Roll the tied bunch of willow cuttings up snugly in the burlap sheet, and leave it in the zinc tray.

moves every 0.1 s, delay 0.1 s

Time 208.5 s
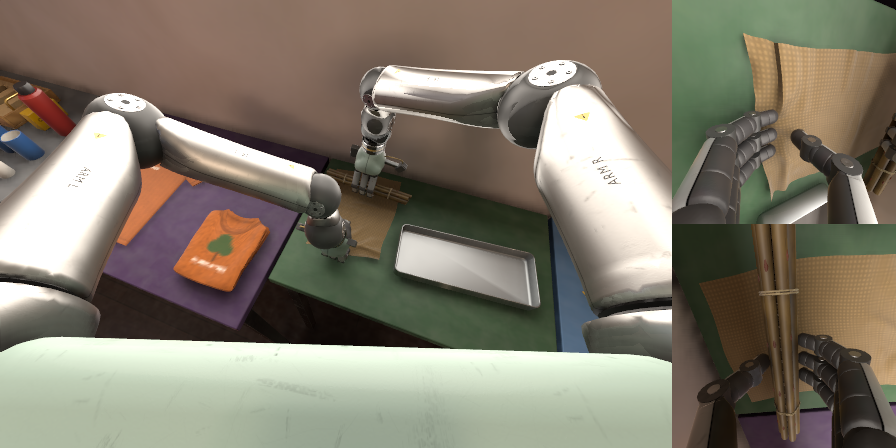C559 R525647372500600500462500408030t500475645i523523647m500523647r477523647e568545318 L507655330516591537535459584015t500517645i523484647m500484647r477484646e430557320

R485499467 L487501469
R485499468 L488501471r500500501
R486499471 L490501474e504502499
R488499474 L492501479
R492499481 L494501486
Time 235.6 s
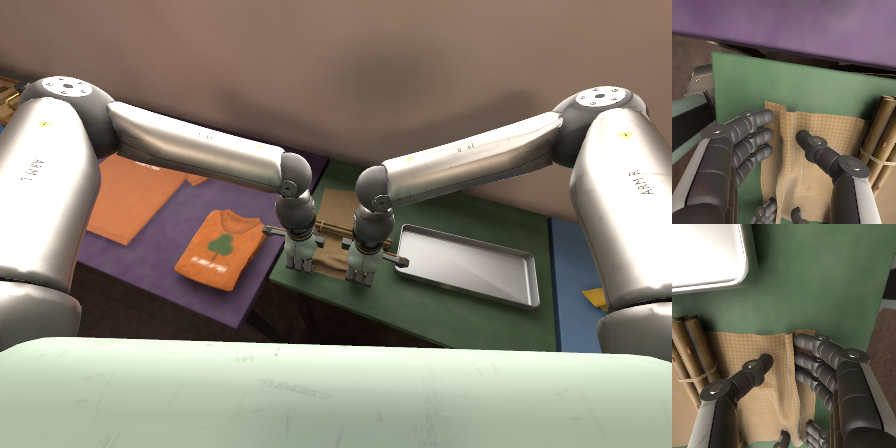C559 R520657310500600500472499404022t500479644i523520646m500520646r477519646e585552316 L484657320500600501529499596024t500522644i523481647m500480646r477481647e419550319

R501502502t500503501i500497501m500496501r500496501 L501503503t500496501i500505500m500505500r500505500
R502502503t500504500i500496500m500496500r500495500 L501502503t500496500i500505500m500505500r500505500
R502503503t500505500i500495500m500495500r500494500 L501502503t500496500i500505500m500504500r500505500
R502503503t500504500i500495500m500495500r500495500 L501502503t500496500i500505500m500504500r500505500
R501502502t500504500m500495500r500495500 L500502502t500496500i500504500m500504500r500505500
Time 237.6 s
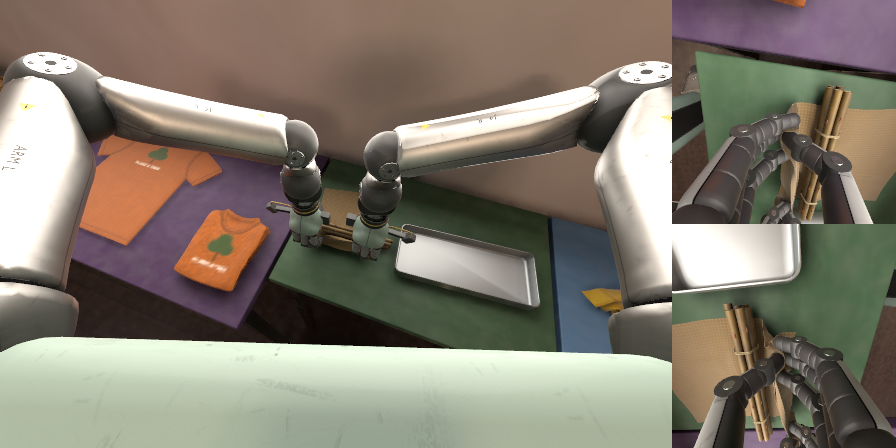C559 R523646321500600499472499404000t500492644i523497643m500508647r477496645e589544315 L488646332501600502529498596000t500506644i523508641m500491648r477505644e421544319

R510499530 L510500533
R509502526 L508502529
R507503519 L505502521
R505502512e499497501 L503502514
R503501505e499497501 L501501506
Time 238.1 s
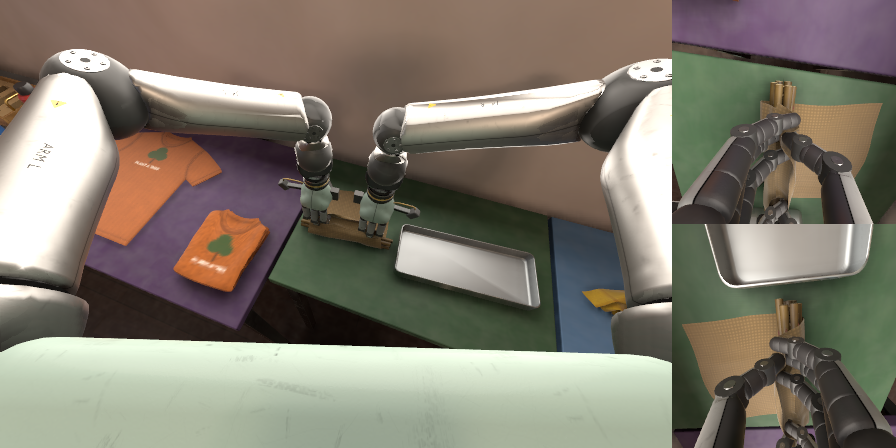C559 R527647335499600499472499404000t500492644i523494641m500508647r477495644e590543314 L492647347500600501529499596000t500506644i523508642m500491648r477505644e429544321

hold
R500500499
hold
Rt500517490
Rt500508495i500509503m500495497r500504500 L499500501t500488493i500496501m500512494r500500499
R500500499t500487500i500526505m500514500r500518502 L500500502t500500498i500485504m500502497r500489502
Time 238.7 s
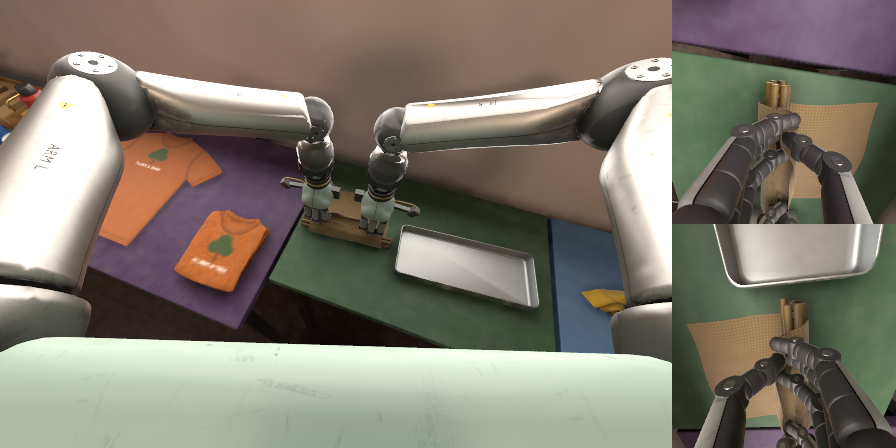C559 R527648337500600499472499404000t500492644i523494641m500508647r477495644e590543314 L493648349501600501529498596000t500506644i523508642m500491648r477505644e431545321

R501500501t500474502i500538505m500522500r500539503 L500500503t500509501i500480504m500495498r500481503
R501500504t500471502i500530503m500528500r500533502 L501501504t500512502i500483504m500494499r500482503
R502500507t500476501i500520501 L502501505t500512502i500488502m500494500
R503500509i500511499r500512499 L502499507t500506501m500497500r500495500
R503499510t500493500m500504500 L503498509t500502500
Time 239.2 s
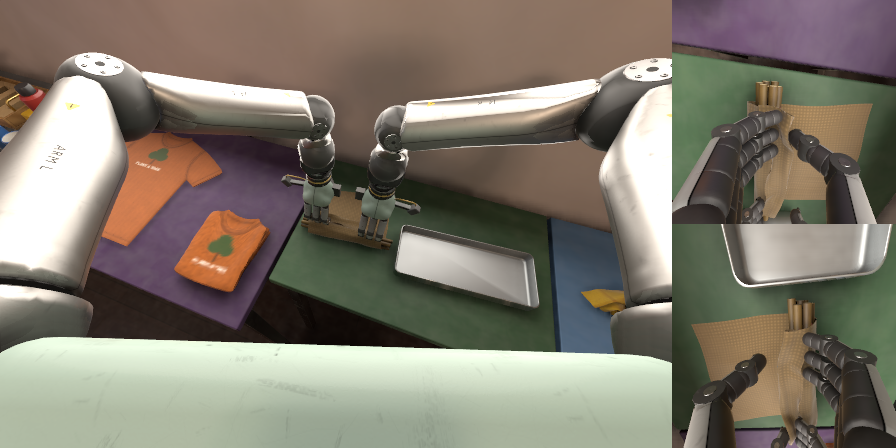C559 R528648339500600499471499404049t500467645i523532647m500534647r477531647e589543314 L493648351500600501528498596012t500515645i523488646m500485647r477486647e432545321

R503496511 L504497509501500500500
R504489509r500502500 L506491504506500498500
R505481506 L509484498511500497500
R513478499 L511486491514500496500
R523480493 L514493487515500496500
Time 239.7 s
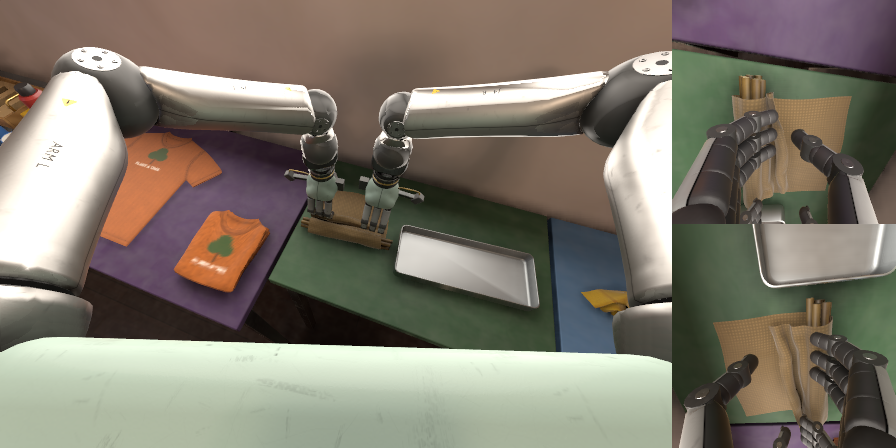C559 R530644344500600499471499404059t500461645i523538646m500538647r477537647e590541314 L497644355503599510528490595015t500517645i523484647m500485646r477484646e432543321

R530487489 L518498485515500496500e501501500
R534492486e530494485 L520500484515500495500e505501500
R533495485500500500500e529495484 L519501485514500495500
R530496486e527496484 L516502485514500496500
R525498487 L514505486513501496500
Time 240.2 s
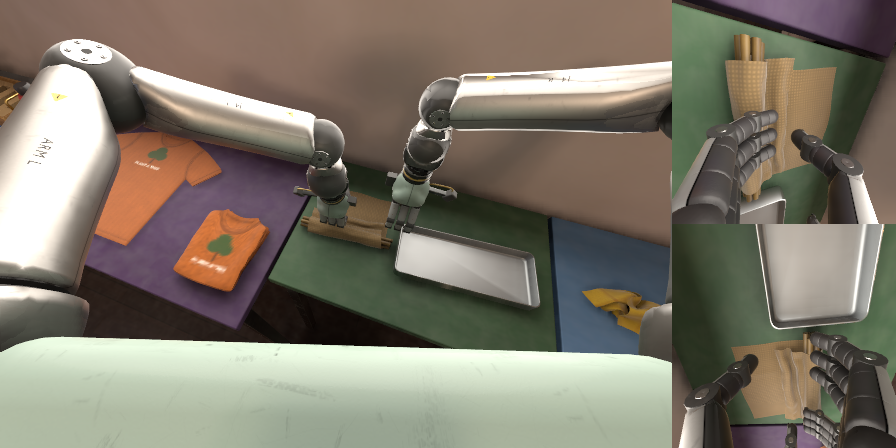C559 R546636339499600500472500404059t500461645i523538646m500538647r477538647e605535306 L506642348511592537526462589015t500517645i523484647m500485646r477484646e432542321

R519498490 L512506489510500497500
R510498494 L507505493505500498500
hold
hold
hold
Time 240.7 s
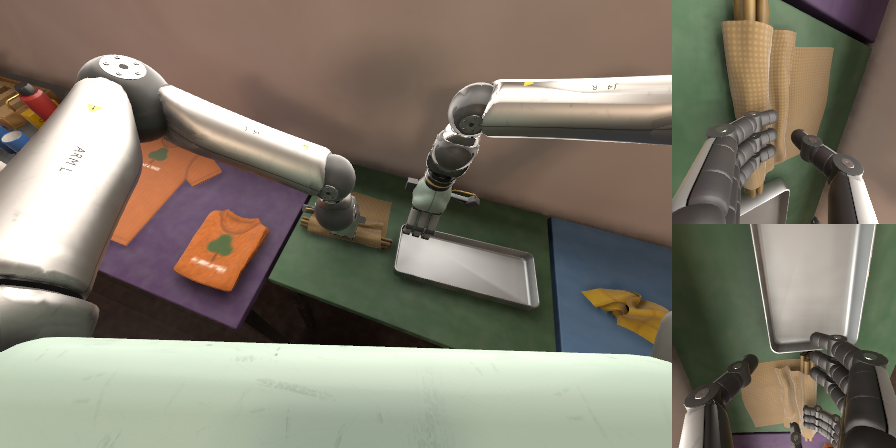C559 R555636335499600500471499404059t500461645i523538646m500538647r477538647e613535301 L511644344515585550525448582015t500517645i523484647m500485646r477484646e437546322

L499508498
R500499499501500500500 L500516500
L503514511501500500500
L506510520502500500500
L506509523508500498500i500495501m500495502r500495502
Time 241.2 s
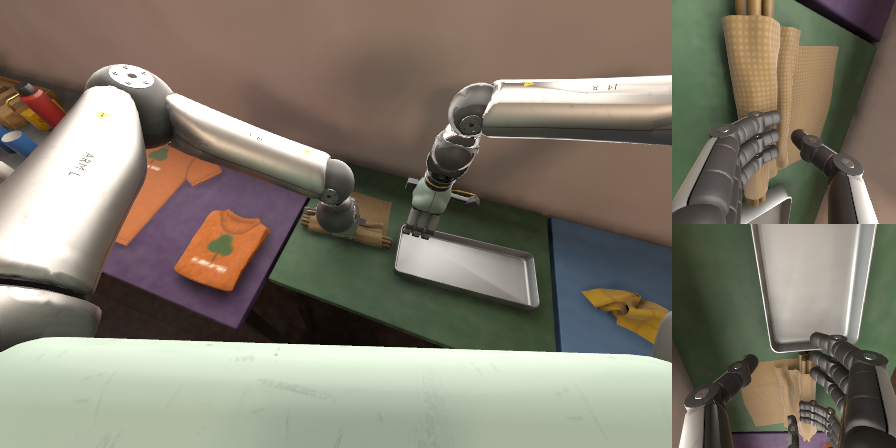C559 R555636336499600500472500404059t500461645i523538646m500538647r477538647e613535301 L512648347515585550525447581011t500517645i523488645m500488645r477489645e437549322

L505507522515500495500i500497501r500494503
L504504518518500494500r500491503
L504503516518500495500m500497501r500491503e506506501
L506505519512500497500
L508510524r500492502
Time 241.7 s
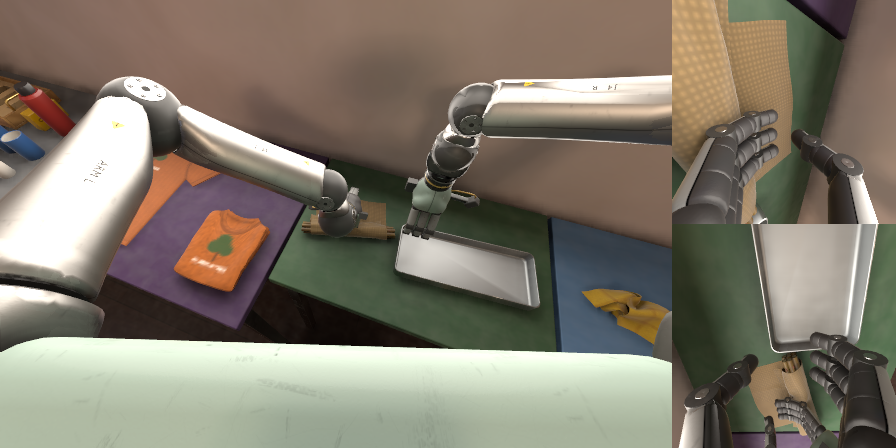C559 R555636335500600500472500404059t500461645i523538646m500538647r477538647e614535301 L516649359521570568520429567015t500517645i523484647m500484647r477487647e439552322

L509512528r500492501
L508508526502500501500
L506489519498500502500m500501499
R499498497 L503471508492500502500r500501499
L495475490489500503500r500504499e495481501
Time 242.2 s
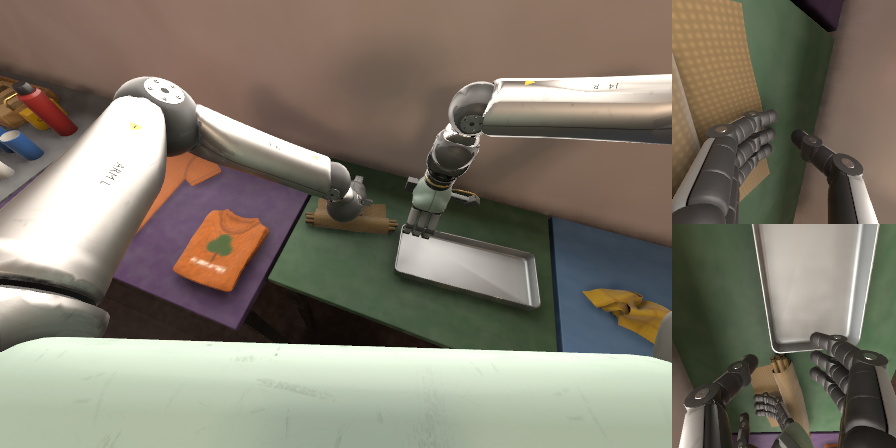C559 R555636335499600500471500404059t500461645i523538646m500538647r477538647e613535300 L520650371520570568521429567016t500517645i523484647m500483647r477479648e442551321

L490490472489500504500m500501500r500505499e496489500
L489498465489500504500e497493501
L490500467489499503500
L493499480493499502500
L497499493497500501500
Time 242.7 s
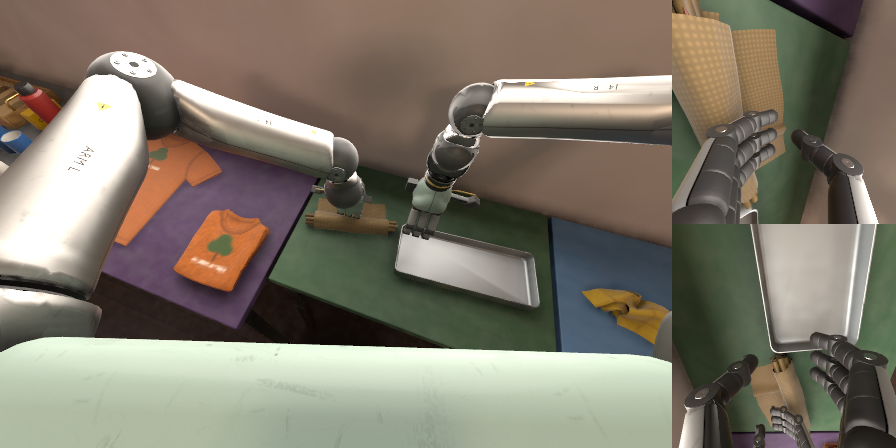C559 R555636335499600500471500404059t500461645i523538646m500538647r477538647e613535301 L516644359516584552524445580015t500517645i523484647m500484646r477484647e440545322

hold
hold
L497500495500495500500
L494501490500491500500
L493502488500489500500
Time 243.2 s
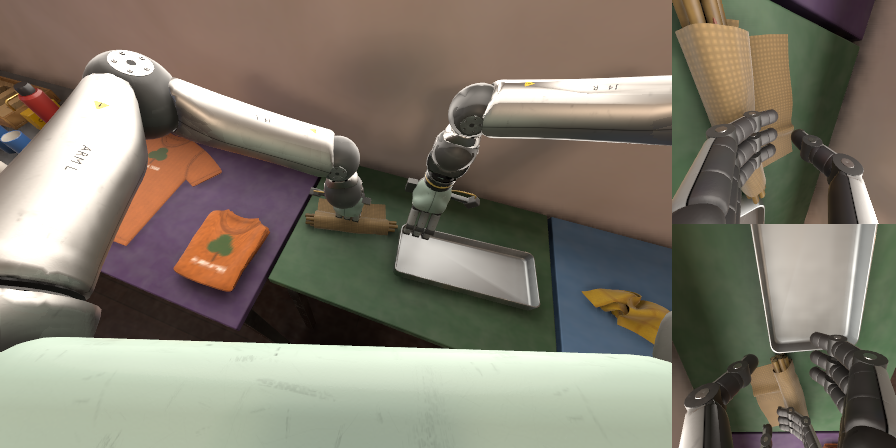C559 R555636335499600500471500404059t500461645i523538646m500538647r477538647e613535301 L515645357513585550522448582015t500517645i523484647m500485646r477484647e440545322

L494503489500490500500
L496507493500494500500
L498511499
L500510511
L501510520502500500500m500497501
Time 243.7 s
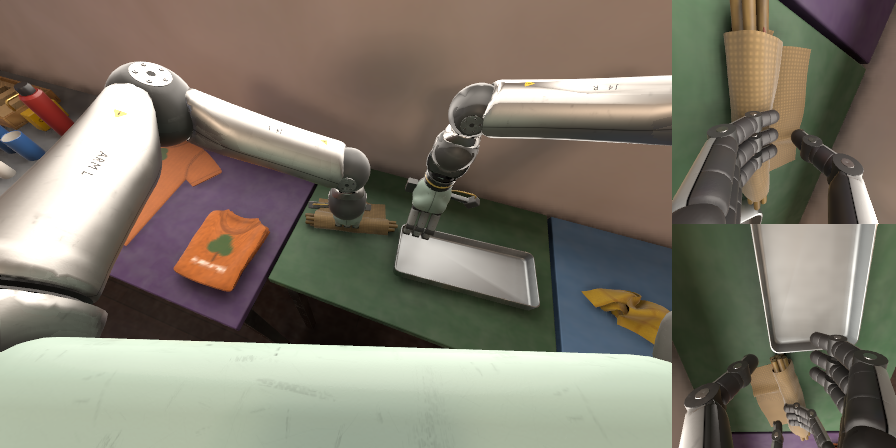C559 R555636335499600500471500404059t500461645i523538646m500538647r477538647e613535301 L513647353507585552510448585013t500517645i523487646m500487646r477487646e444548322

L501511524509500499500r500495501
L501509521515500499500i500494502m500494502
L501508516518500498500i500492502m500492502r500492502
L501508517518501498500m500491503r500491503e509510499
L502509521513501499500i500492502m500491502r500491502e511507499
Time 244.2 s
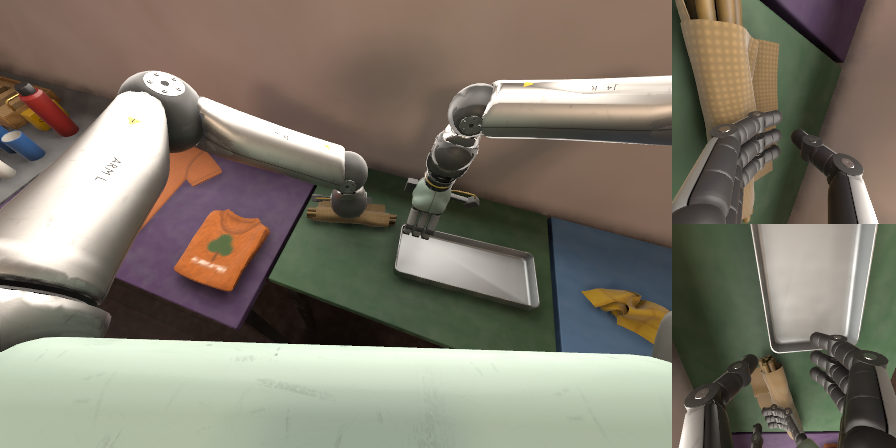C559 R555636335499600500471500404059t500461645i523538646m500538647r477538647e613535301 L514648365508575566509434574011t500517645i523488646m500488645r477489645e446551322

L502511524i500492502m500492502r500491502e509506499
L502516527m500493501e509508499
L502513526502500500500m500494501e509506500
L501497518497500500500r500493501
L500479507493501501500r500495501
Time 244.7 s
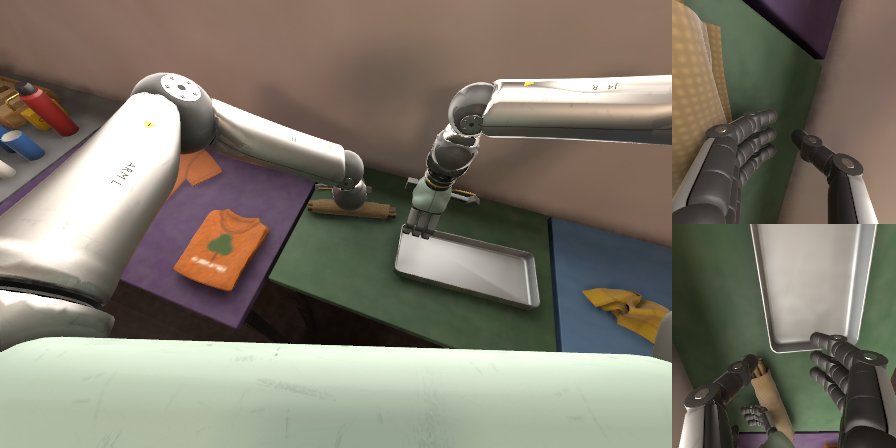C559 R555636336499600500471500404059t500461645i523538646m500538647r477538647e613535301 L516650380508569572509428569017t500517645i523482647m500482647r477483647e449551322

L498476489491500501500i500501499m500502499r500501500
L495489468490500501500i500504499m500504499r500504499
L494497460489500501500i500504499m500505499r500505499
L494499463489500502500
L496500477492500501500
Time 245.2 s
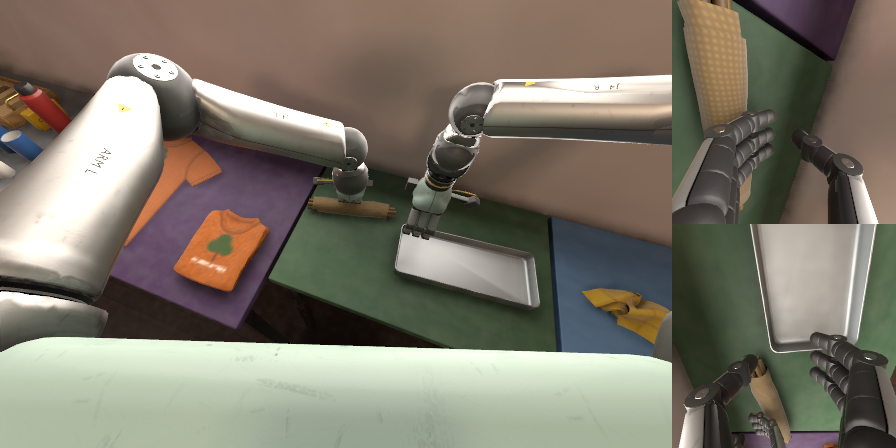C559 R555636335499600500472500404059t500461645i523538646m500538647r477538647e613535301 L515644371507581558510442581017t500517645i523483647m500483647r477482647e445545322

Li500501500
hold
L500499499
hold
hold
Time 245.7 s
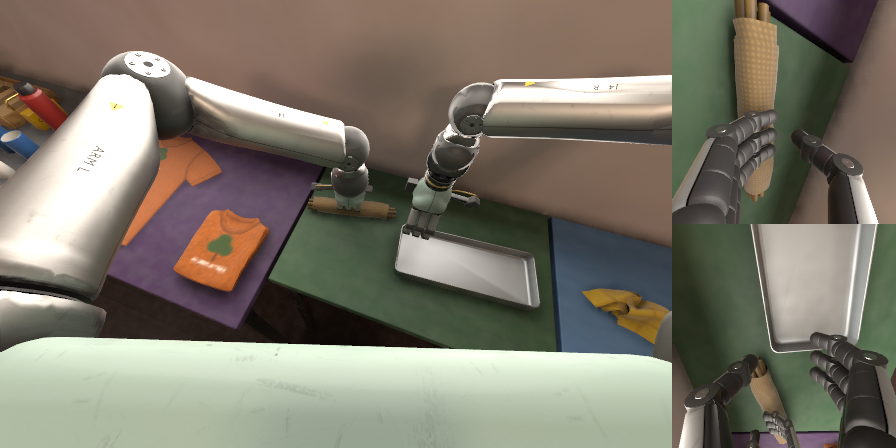C559 R555636335499600500471500404059t500461645i523538646m500538647r477538647e613535301 L514644365507585552511448585015t500517645i523484647m500484647r477484647e445545322

L487490501498500501500e492490500
R497499500 L474481502496500501500e476482498
R489499506500499500500 L464476502495500500500e465481497
R478499513500498500500 L459475501494500500500e460481494
R470499519500496499500 L455475498494500501500
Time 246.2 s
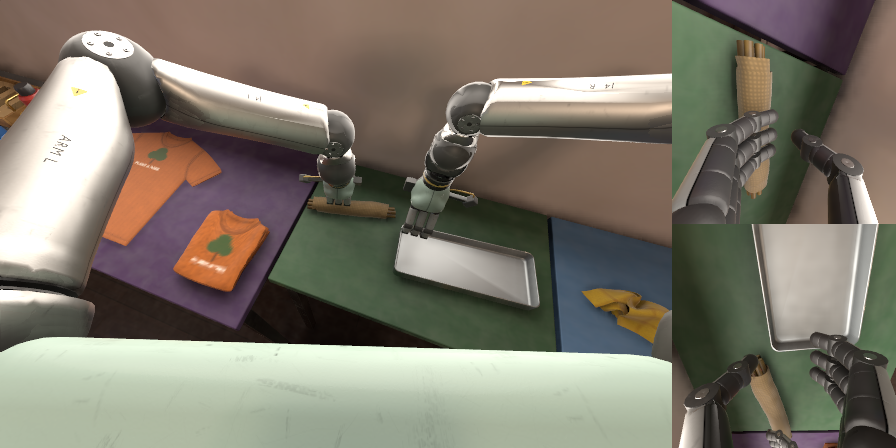C559 R553636337499600500472500404059t500461645i523538646m500538647r477538647e611535302 L505638365506588547511452587015t500517645i523484647m500484647r477484647e435539322

R466499521500496499500 L455478493493500501500
R464499523500496500500 L454481489493500501500
R464499523500496500500 L454484486493500501500
R464499523501496500500 L455485485493500501500
R465500522501496500500e459501513 L456487485494500501500e466491482
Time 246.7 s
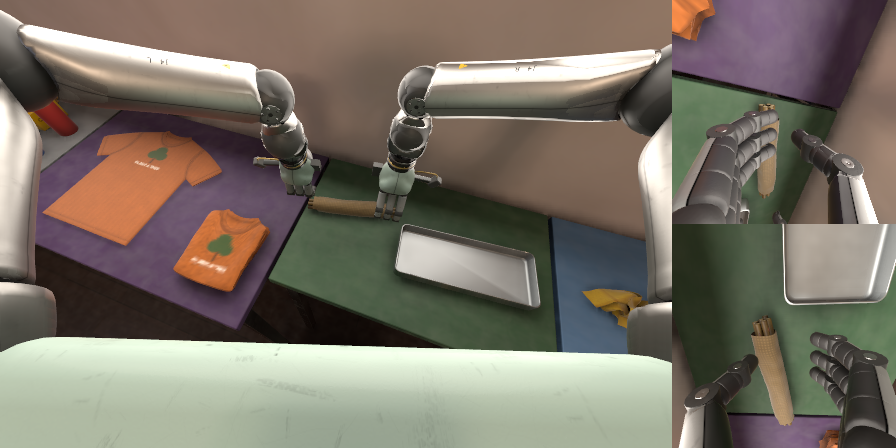C559 R535636349500600499479499402059t500461645i523538646m500538647r477538647e593535312 L480626361505593536512463592015t500517645i523484647m500484647r477484647e412530314

R466503521501496500500e458502511 L464489488495499501500e471490483
R467506518501495501500 L473491491496499501500
R472510512500496501500 L485495494497500501500
R482511506500498500500
R492507501
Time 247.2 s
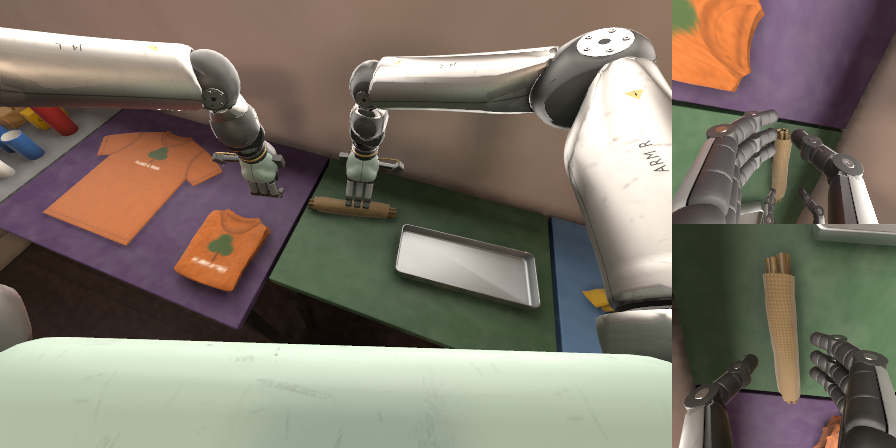C559 R517639359500600499487499401059t500461645i523538646m500538647r477538647e572538318 L463622356503596529512471595015t500517645i523484647m500484647r477484647e398526306

R499502499 L502499499500500500500
hold
hold
hold
hold
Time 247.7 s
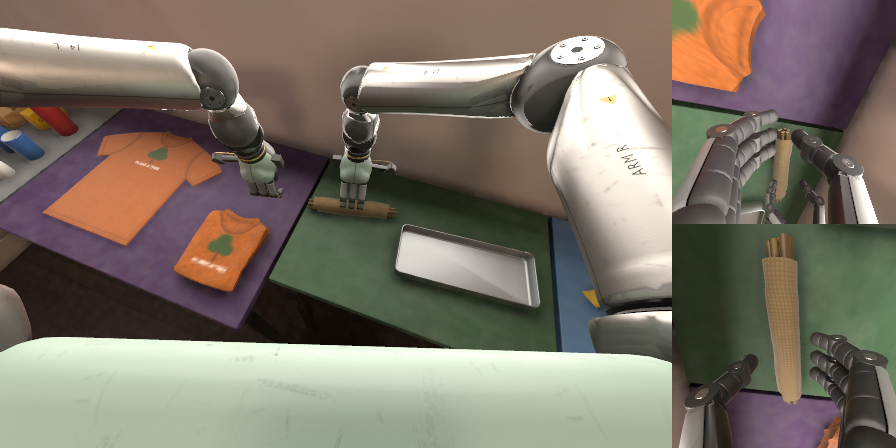C559 R515641360500600500488500401059t500461645i523538646m500538647r477538647e569540318 L463622356504596528512472595015t500517645i523484647m500484647r477484647e398526306

R502499500 L502499500
hold
R502499499
hold
hold
